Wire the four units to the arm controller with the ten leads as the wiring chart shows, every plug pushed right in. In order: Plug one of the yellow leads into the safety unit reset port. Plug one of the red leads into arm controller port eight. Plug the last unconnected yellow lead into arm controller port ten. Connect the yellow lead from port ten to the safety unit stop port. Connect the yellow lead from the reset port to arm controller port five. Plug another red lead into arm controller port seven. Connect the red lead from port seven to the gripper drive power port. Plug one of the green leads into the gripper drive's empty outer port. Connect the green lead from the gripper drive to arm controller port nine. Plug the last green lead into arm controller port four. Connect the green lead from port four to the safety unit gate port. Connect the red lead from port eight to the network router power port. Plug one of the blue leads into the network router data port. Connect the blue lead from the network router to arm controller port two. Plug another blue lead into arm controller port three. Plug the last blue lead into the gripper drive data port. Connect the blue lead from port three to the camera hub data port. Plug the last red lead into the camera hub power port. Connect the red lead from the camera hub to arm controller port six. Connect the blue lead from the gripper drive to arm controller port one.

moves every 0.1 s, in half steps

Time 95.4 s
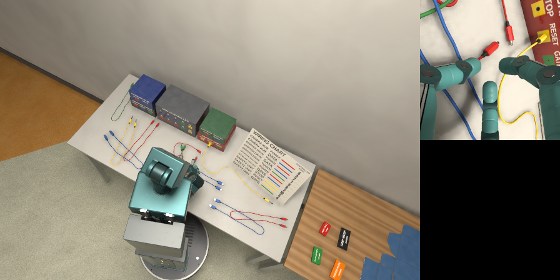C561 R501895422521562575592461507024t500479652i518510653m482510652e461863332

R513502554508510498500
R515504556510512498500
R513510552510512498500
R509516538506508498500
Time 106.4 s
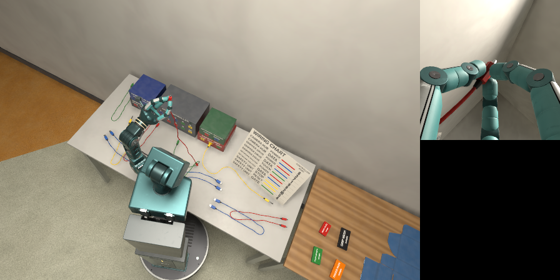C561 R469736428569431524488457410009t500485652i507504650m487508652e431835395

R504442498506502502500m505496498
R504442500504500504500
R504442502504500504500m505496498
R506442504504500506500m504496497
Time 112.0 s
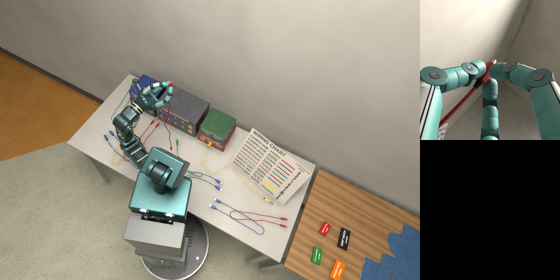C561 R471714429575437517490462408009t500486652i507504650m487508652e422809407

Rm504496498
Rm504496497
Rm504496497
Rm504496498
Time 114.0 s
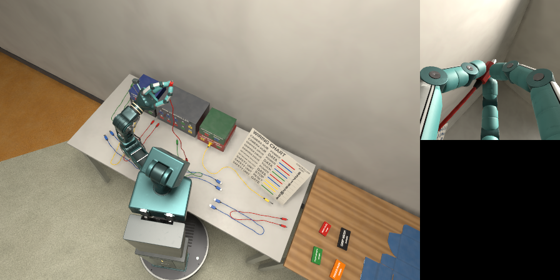C561 R471714429575437517490462408009t500486652i507504650m487507652e422809407

Rm504496497
Rm504496498
Rm504496498
Rm504496498
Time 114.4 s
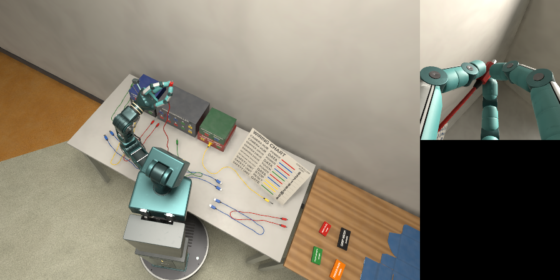C561 R471714429575437517490462408009t500486652i507504650m487508652e422809407

Rm505496498
Rm505496498
Rm505496498
Rm504496497
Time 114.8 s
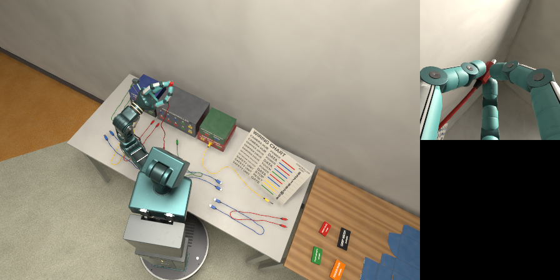C561 R471714429575437517490462408009t500486652i507504650m487508652e422809407

Rm504496497
Rm504496497
Rm504496498
Rm504496498
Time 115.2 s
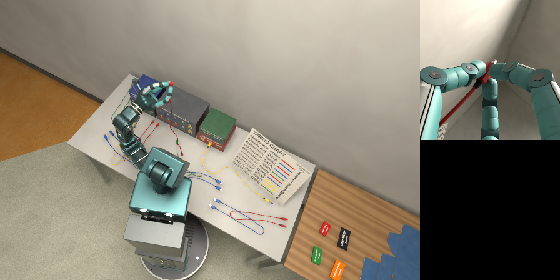C561 R471714429575437517490462408009t500486652i507504650m487508652e422809407

Rm504496498
Rm505496498
Rm505496498
Rm505496498
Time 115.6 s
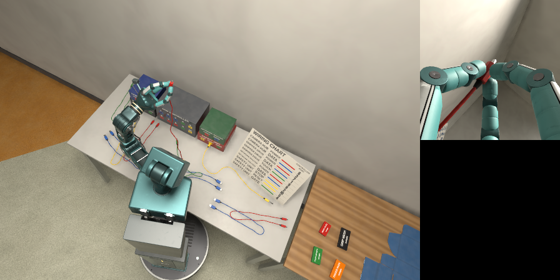C561 R471714429575437517490462408009t500486652i507504650m487508652e422809407

Rm504496497
Rm504496497
Rm504496497
Rm504496498
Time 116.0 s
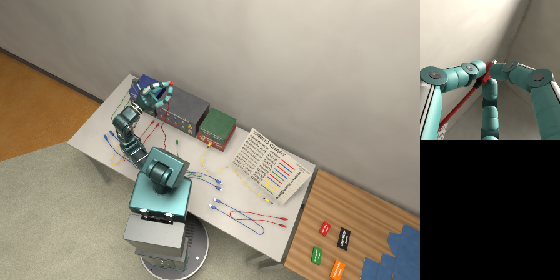C561 R471714429575437517490462408009t500486652i507504650m487508652e422809407

Rm504496498
Rm504496498
Rm505496498
Rm505496498
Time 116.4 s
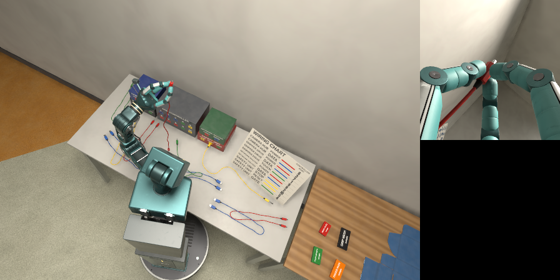C561 R471714429575437517490462408009t500486652i507504650m487508652e422809407

Rm505496498
Rm504496497
Rm504496497
Rm504496497
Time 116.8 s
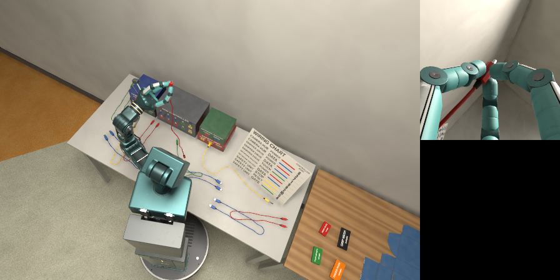C561 R471714429575437517490462408009t500486652i507504650m487508652e422809407

Rm504496498
Rm504496498
Rm504496498
Rm505496498
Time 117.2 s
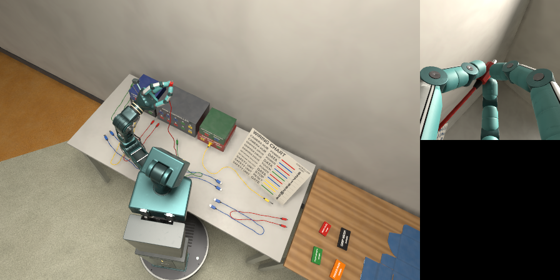C561 R471714429575437517490462408009t500486652i507504650m487508652e422809407

Rm505496498
Rm505496498
Rm505496498
Rm504496497
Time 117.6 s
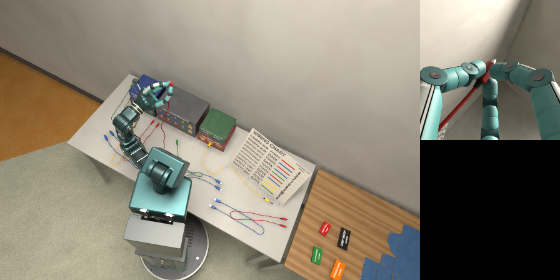C561 R471714429575437517490462408009t500486652i507504650m487508652e422809407

Rm504496497
Rm504496497
Rm504496498
Rm504496498
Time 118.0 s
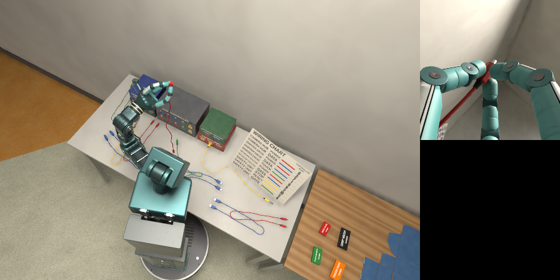C561 R471714429575437517490462408009t500486652i507504650m487508652e422809407

Rm504496498
Rm505496498
Rm505496498
Rm505496498
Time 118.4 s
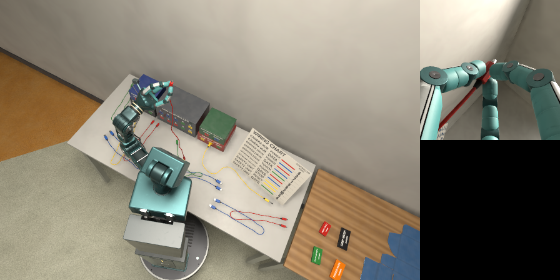C561 R471714429575437517490462408009t500486652i507504650m487508652e422809407

Rm505496497
Rm505496497
Rm505496497
Rm504496498
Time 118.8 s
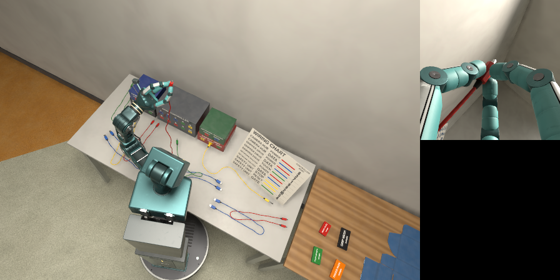C561 R471714429575437517490462408008t500486652i507504650m487507652e422809407

Rm504496498
Rm504496498
Rm504496497
Rm505496497
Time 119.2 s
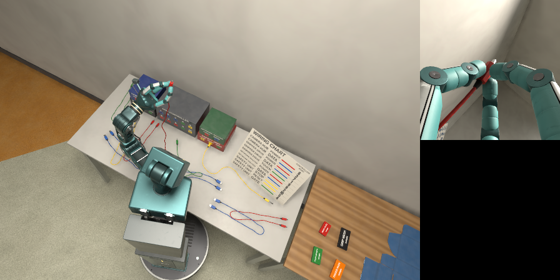C561 R471714429575437517490462408009t500486652i507504650m487508652e422809407

Rm505496497
R506500498i501501500m504496498
R518500492498504502500m503496499
R534498485500508502500m503496498
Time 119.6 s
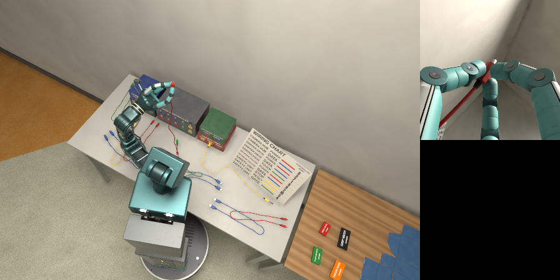C561 R474714428576437516488462408009t500486652i508505650m487508653e423809408

R548498481500510502500t500503499m504496498
R554500483500510502500m504496498
R556502485502510500500m504496498
R556500489504512498500m504496498
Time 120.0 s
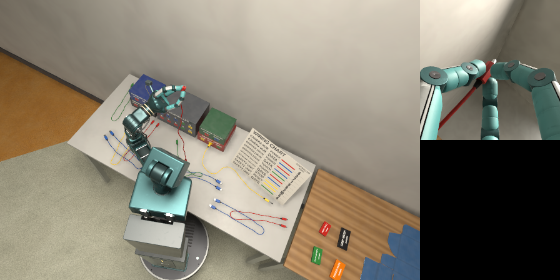C561 R485714424577437510481463409010t500485652i508505650m487508652e429808413

R556500489504514498500m504496498
R560502491502514496500m504496498
R568502488504514494500m504496498
R580500486506516492500m503496498
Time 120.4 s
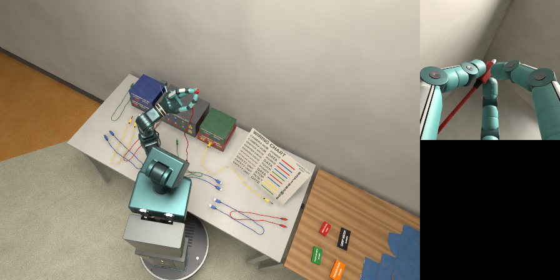C561 R499714421575434499470466411010t500485652i508505650m487507652e442810419

R596500482506520490500m503496498
R606504478504524488500m503496498
R607506474504524488500m503496498
R605506468502522488500m503496498
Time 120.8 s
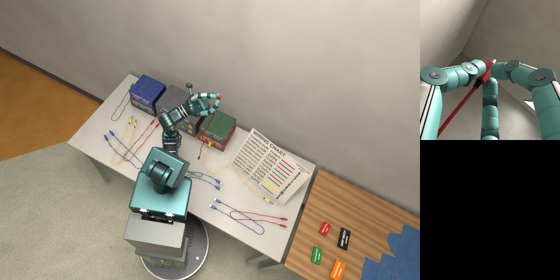C561 R521715416568428484452473417010t500485652i508505650m487507652e470815423

R603508462500520490500m503496498
R599512458500520492500m503496498
R597514454498520492500m503496498
R593518452498518494500m503496498
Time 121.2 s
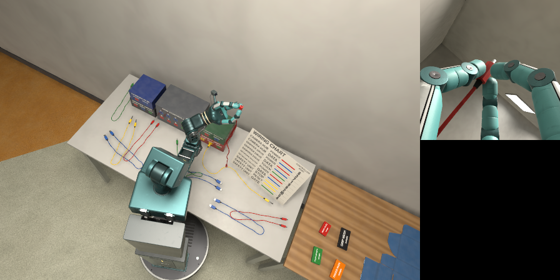C561 R543717406560424475438476425010t500485652i508505650m487507652e498822417

R589522448498518496500t500504498m503496498
R577522450498516498500m503496498
R561520459498514502500m503496498
R547520465498512502500m504496498
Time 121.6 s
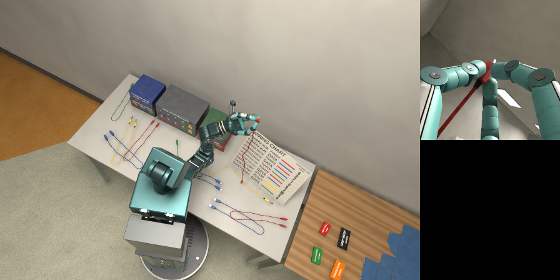C561 R559722396556423469430475433009t500486652i508505650m487508653e514827405

R539520467500510502500m504496498
R537524469500510504500m504496498
R537528471498512504500m504496498
R532534477498514506500m504496498
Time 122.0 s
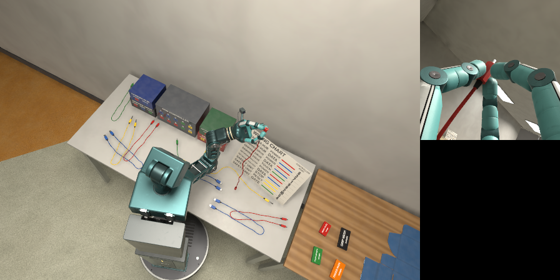C561 R567728389555424466425473440009t500486652i508505650m487508653e519832397

R522538488498514506500m504496498
R508534498498510506500m504496498
R500526504500506504500m504496498
R494518508500504504500t500503499m504496498
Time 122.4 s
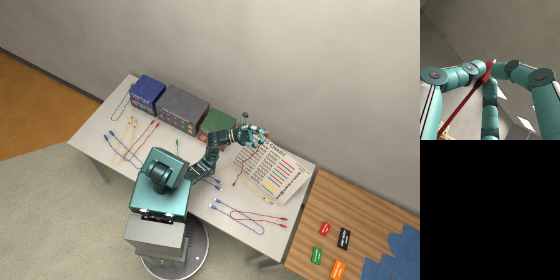C561 R569734389555426462422470445009t500486652i508505650m487508653e517837393

R494514510m504496498
R492512510500502502500m504496498
R492512510498502502500m504496498
R492512510m504496498
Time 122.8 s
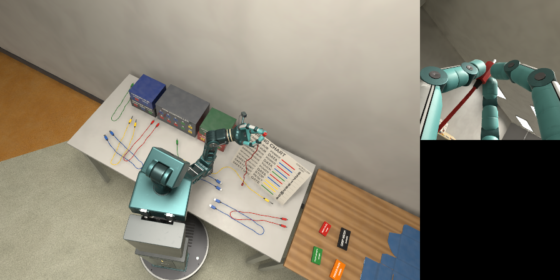C561 R567737391556426462422468446010t500485652i508505650m487507653e513839394

R490512510500500502500m504496498
R490510510500500502500m503496498
R490510510m503496498
R490510512498500502500m503496498
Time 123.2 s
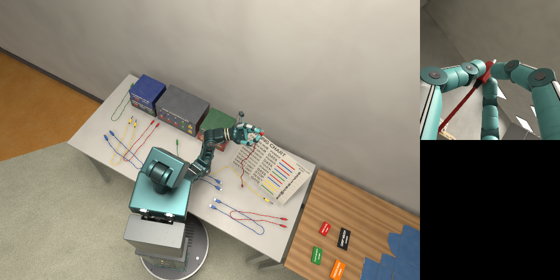C561 R565740393557427463422467446010t500485652i508505650m487507653e510840394

R490510512m503496498
R486512514498500502500m503496498
R480516518498500502500m503496498
R469522527498500504500m503496498
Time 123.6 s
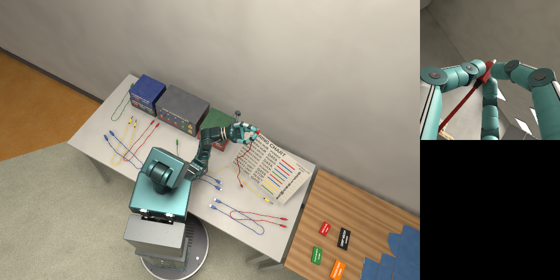C561 R562742396558427464423465447010t500485652i508505650m487507653e506842395

R453532539496498506500m503496498
R439542549494494506500m503496498
R429550554494492508500m503496498
R423554550494488510500m503496498
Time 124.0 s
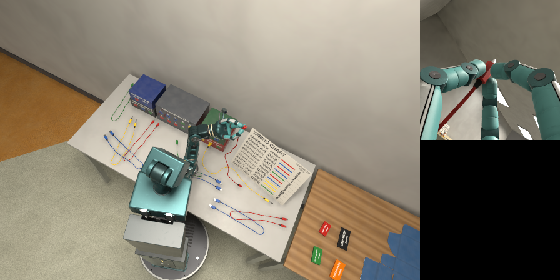C561 R548753408564430470428458445010t500485652i508505650m487507653e493847395

R421556546496486512500m503496498
R423562542496484514500t500504498m504495497
R425568538496480516500t500505498i499499500m505495497
R431572534496478520500m505494497
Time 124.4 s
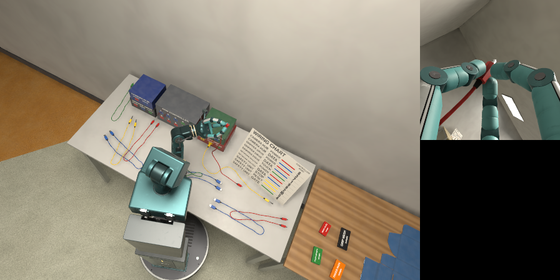C561 R531767417576437482442448437009t500485652i508505650m487507652e478853389

R437576531497478524500t500506498i498499499m506494497
R443578527495478526500i498499499m506494497
R449578525495476528500m506494496
R455580525495476530500m506494496
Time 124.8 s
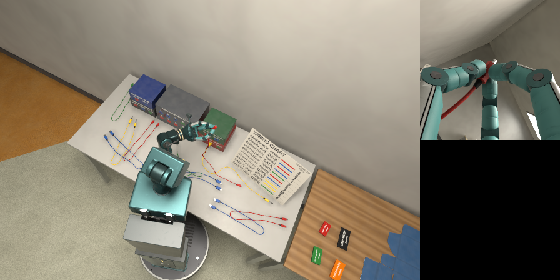C561 R519785424588453499466436431007t500486653i506504649m487507652e468858381

R459578525493478530500m506494496
R461576525493480530500m505494497
R458574523493480530500m505494497
R456574523491480530500m505494497
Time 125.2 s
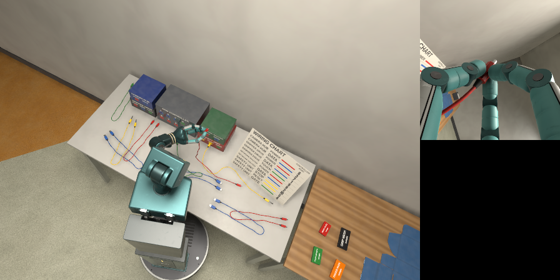C561 R510802429595475516492427432007t500486653i506504649m488507652e465860375

R456572523489480530500m505494497
R452574523489478530500m505494497
R449574525489478530500m505494497
R445572525489480530500m505494497
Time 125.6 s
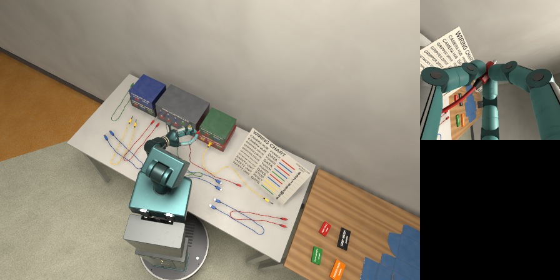C561 R501817434595495531516423438007t500486653i506504649m487507652e463861371

R441572525489480530500m505494497
R437572527489478528500m505494497
R433572531491478528500m505494497
R433572535493478528500m505494497
